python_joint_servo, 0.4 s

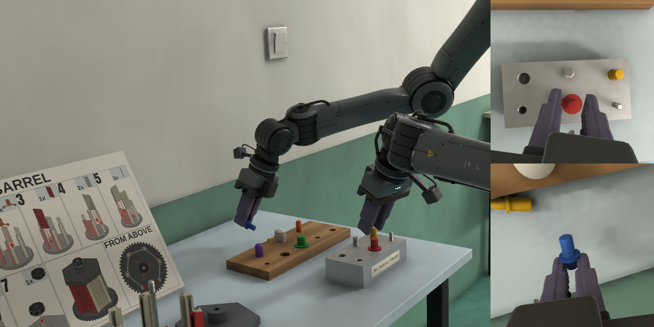R joints 32 9 -24 57 -27 -58 -109, 659 -171 58, 40 4 -92, 38 90 21, 12. L joints 1 14 -42 110 -36 -72 42, 359 -24 99, 32 -30 -90, -64 -77 2, 24. Torso joints 547. Base. Camera 288 1142 490, 26 -94 -21, -97 -25 -7
right.servo_j([0.561, 0.158, -0.411, 1.002, -0.466, -1.013, -1.897])
right.gripper.move(0.012)
left.servo_j([0.023, 0.253, -0.727, 1.926, -0.622, -1.250, 0.738])
left.gripper.move(0.024)
torso.move(0.547)
base.move(0.000, 0.000, 0.000)

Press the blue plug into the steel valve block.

right.servo_j([0.401, 0.207, -0.636, 1.315, 0.067, -1.084, -1.566])
right.gripper.move(0.000)
left.servo_j([0.051, 0.378, -0.775, 1.987, -0.336, -1.020, 0.743])
